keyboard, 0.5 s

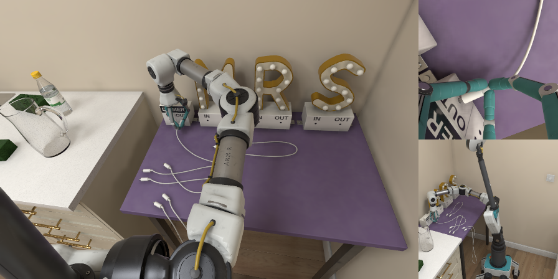R -219 655 720, 1 100 3, -93 2 -38, 4, tips 0 -8 198, 6 4 198, -7 6 198. Base. Camera 696, -9 72 69, 99 13 0

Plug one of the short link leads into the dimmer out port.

> r1 w1 x4 thumb 0 6 -2 index -8 -5 -3 middle 8 -4 -3
